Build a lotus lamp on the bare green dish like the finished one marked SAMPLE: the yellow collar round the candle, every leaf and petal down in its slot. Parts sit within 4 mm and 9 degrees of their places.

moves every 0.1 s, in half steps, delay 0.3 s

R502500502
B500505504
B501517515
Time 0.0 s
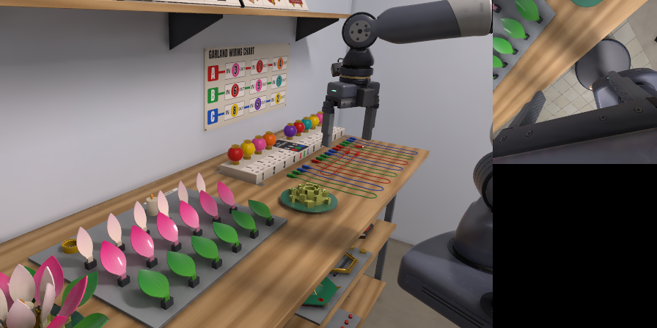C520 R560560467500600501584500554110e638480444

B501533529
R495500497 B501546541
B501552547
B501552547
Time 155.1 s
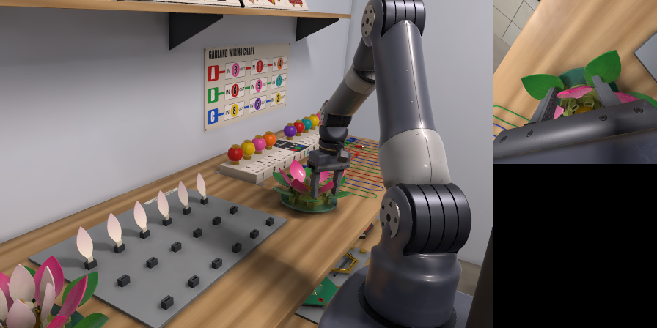C520 R560614515497600501411498454061e571497453

R492416502500494500500
R472426501500470500500
R453448501500444498500
R449468502500432498500
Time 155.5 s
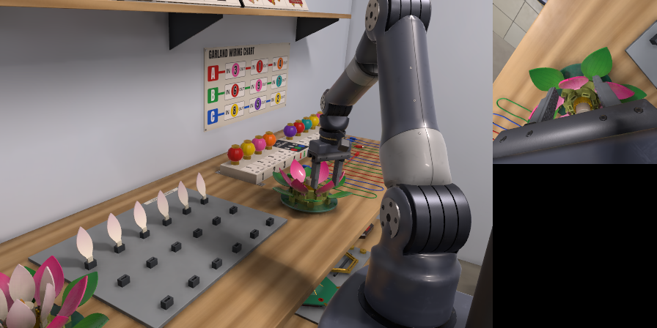C520 R559601515497600501412498453061e571493447

R456480503500430500500
R462488501500430500500
R465492501500430500500
R464492501500430502500
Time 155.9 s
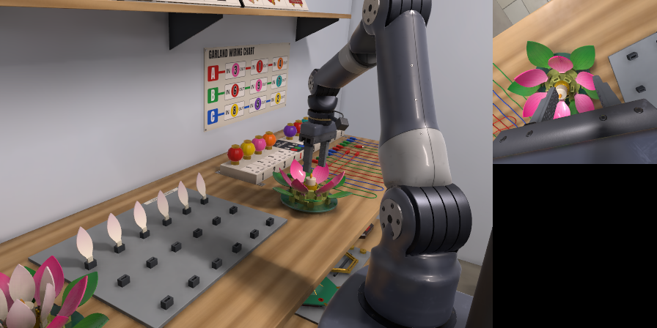C520 R549593515498600500443499418061e567492444

R464492501500428502500
R464492501500428500500
R464494501500430500465
R462496501500428502500
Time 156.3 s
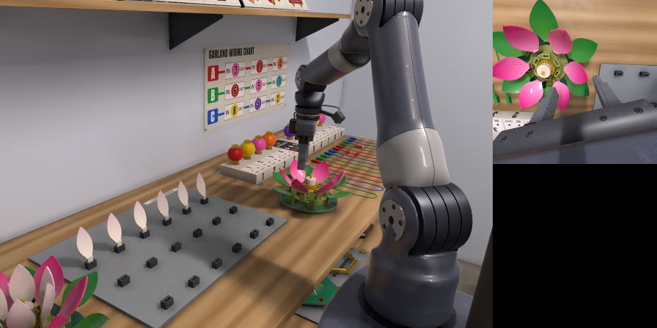C520 R541591516498600499493499400061e564493445

R464496501502430502500
R464496501502430502500
R462496501500428502500
R462496503500428502500
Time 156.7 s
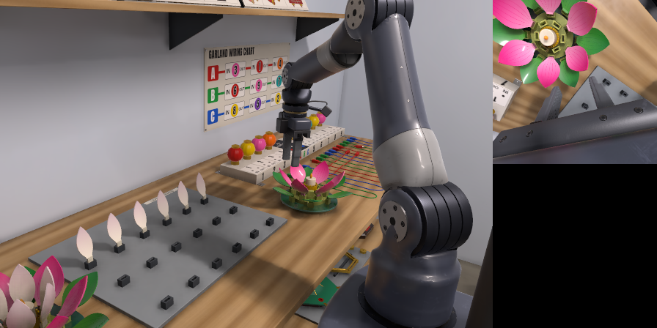C520 R533590516499600499545500411040e561494446

R464496503500430502500
R464498501500430500500
R462498501500430502500
R462498501500428502500
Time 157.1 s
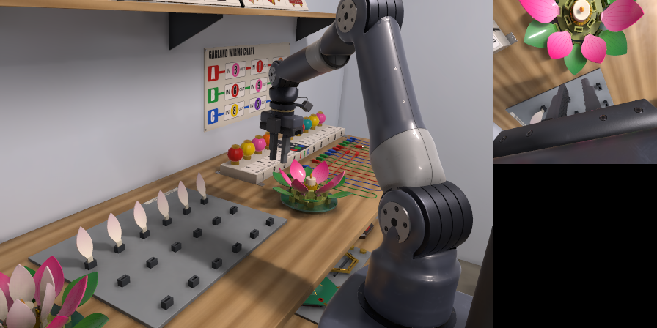C520 R525590517499600499584500446026e557496447

R464500501500428502500
R464498501500430502500
R464498501500430502500
R464500501500428502500
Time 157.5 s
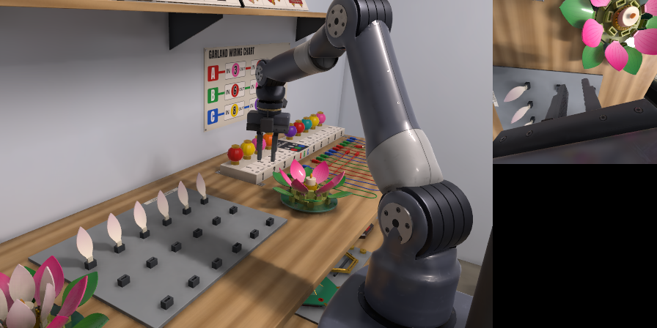C520 R516590517499600498600501497026e553498449

R464500501500430502500
R464500501498428502500
R464502501498428502500
R464502501500430502500
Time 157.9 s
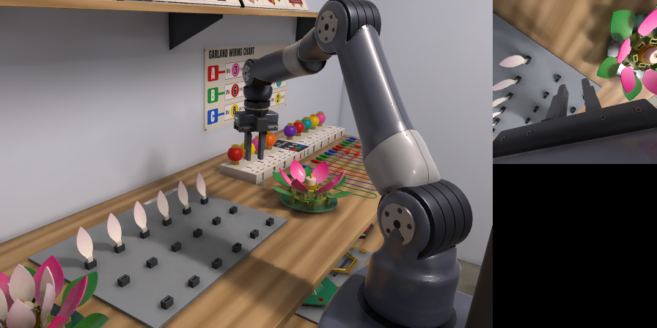C520 R508590518499600498587501548026e548501451

R463502499500430502500
R464502501498430502500
R464504501498430502500
R464502501500430502500
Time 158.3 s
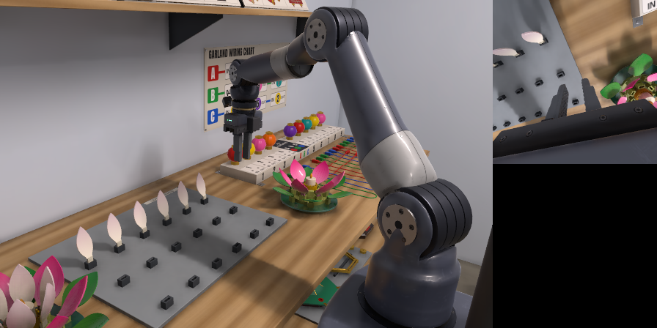C520 R500590518500600497550503587026e544505453

R465502501500430500500
R464504501498428500500
R464506503498428500500
R464506503498428502500
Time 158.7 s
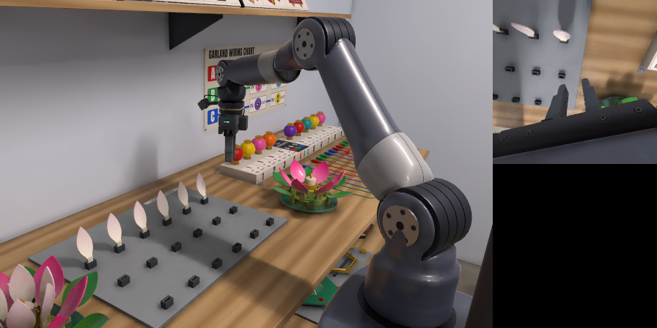C520 R491591519501600496499504600026e538510455

R464508501500428502500
R464510501500432500500
R460512502498434500500
R458518502498444500500
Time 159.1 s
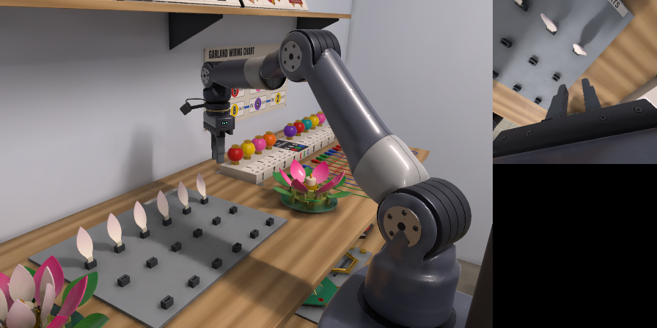C520 R483593519503600497448505585026e533515457

R462524501500460502500
R473526499500476502500
R488522500500490500500
R498512500
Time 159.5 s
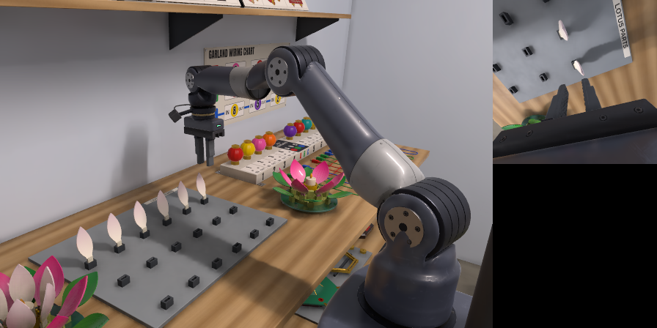C520 R474597520505600497418506557026e526524459

R500502500
hold
hold
hold
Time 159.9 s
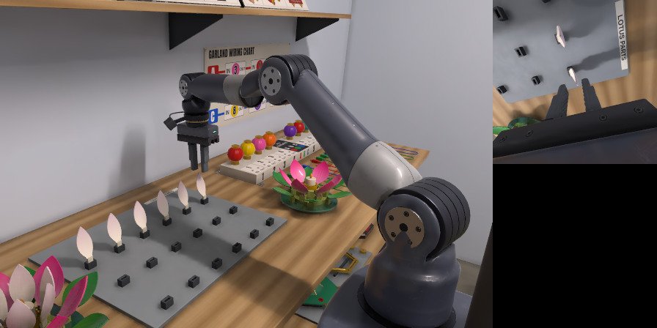C520 R472600520505600497415506553026e525526460

hold
hold
R504498499
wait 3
R501508496500498500500
R503518495
R503532495
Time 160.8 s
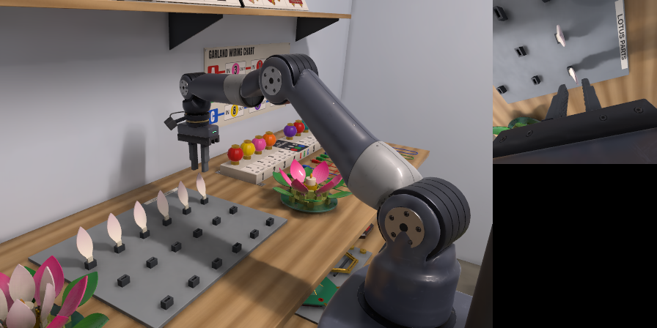C520 R473600520505600497415506553026e525526460

R502538498
R502532498
R502520500500500502474
R500508500
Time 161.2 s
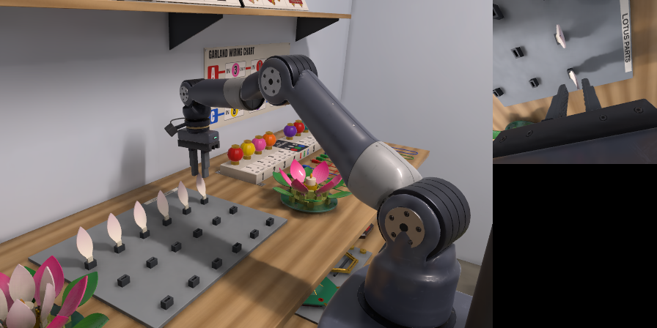C520 R473607519505600497415506552026e524527460

hold
hold
hold
R502498500
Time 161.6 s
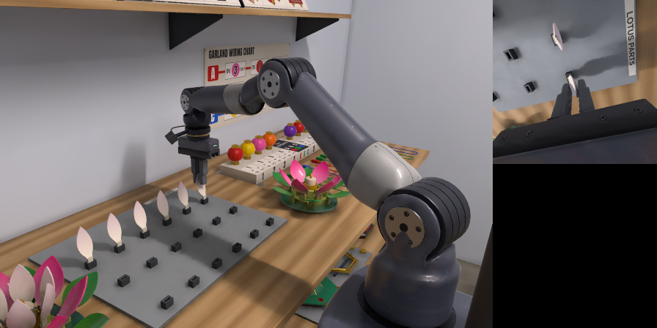C520 R472610519504600497415505552005e524528460

hold
R502494500
R502488500
R502476500
R504466499
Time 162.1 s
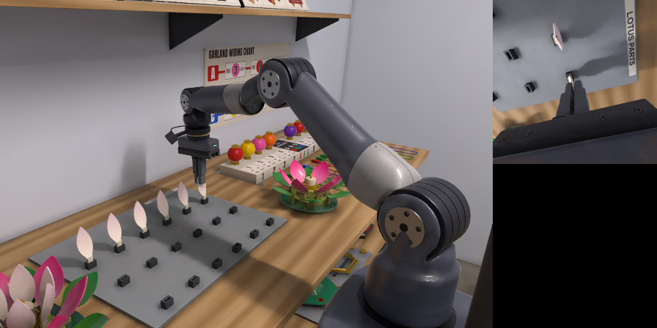C520 R473609519505600497415505552003e524528460

R517456503500502500500
R534450508500508500500
R562444516500520500500
R586442522500532498500
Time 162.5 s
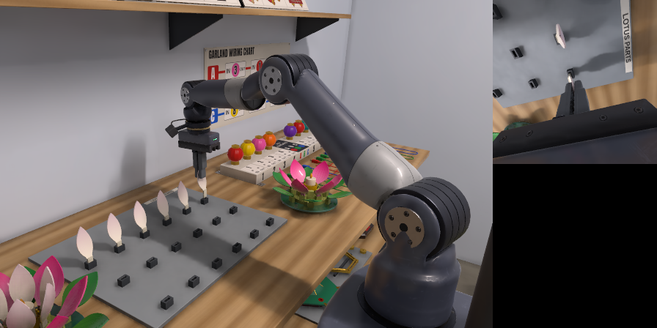C520 R474603520504600497415505553003e526525459

R605444526500540498500
R613450527500546500500
R618454528498548500500
R618460530498548498500
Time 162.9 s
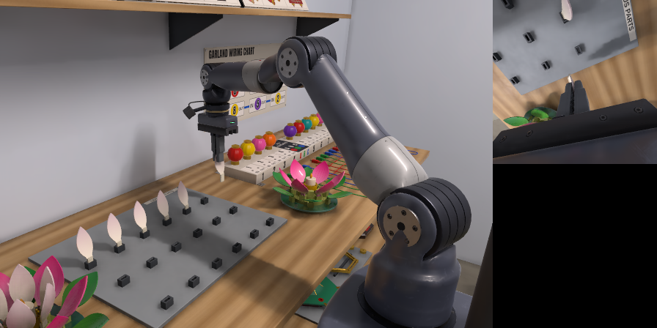C520 R491591524504600497429505570003e537515459

R620468532500548498500
R622474531500546500500
R624482531500546500500
R622496531500546498500
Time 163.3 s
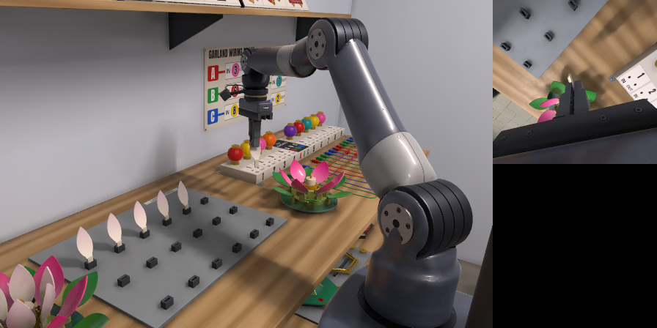C520 R517582531502600495459506591003e551507459

R618516530500546498500
R607538528500540498500
R573558518500526500500
R536566507502514500500
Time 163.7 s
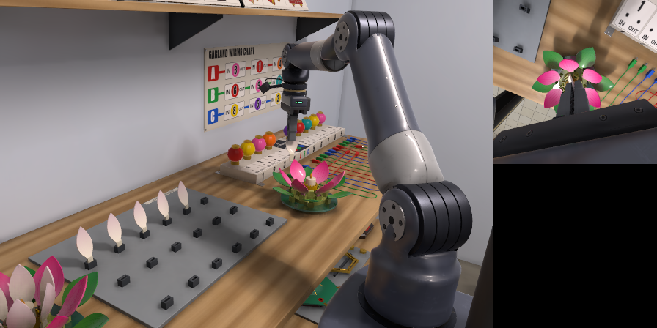C520 R543582538500600494492506600003e563505462

R510554500
R502534500
R500516498
hold
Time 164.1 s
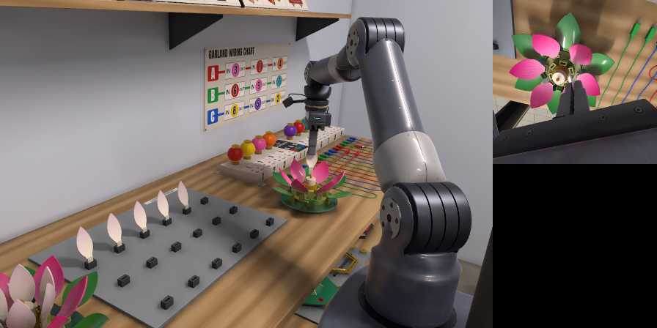C520 R553594541499600494505506600003e567508465

hold
hold
hold
hold
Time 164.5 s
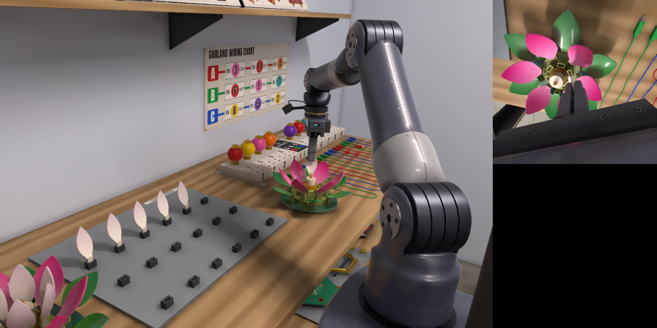C520 R553597541500600494505506600003e567509466

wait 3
R498502498
R496506499500500498500
R498508498
R500508498
R500510498
R500510498
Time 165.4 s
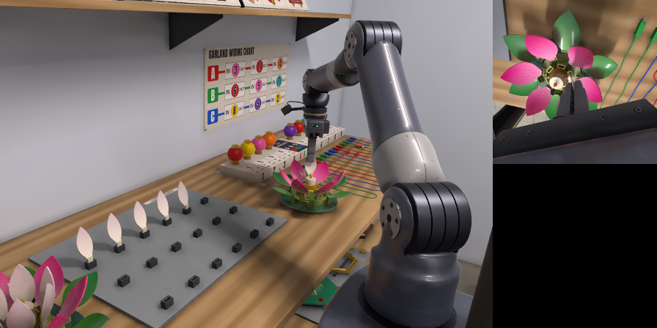C520 R553598541500600494505506600003e566509466

R500510498
R500510500
R500510500
R500510500
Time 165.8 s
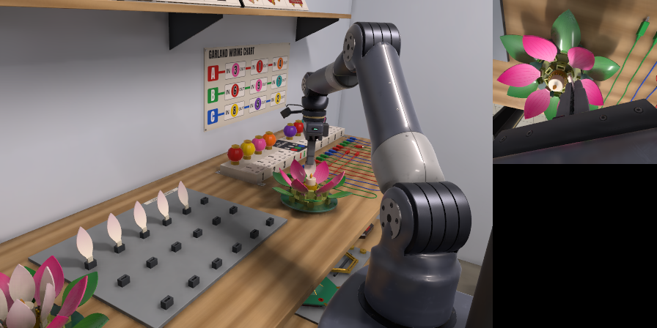C520 R553600541501600494505506600003e566510467

R500510500
hold
hold
hold
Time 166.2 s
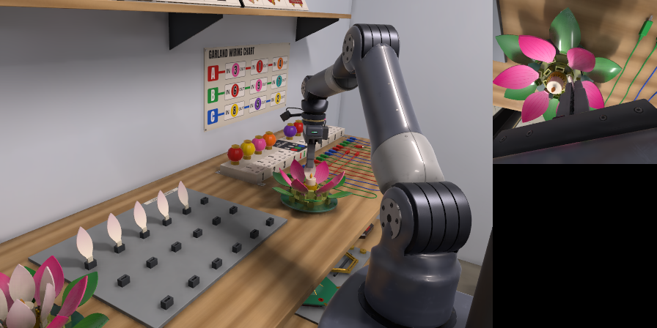C520 R553603541501600494505506600003e566511468

R500498498502502500519
hold
R500498498500500500500
R502500500
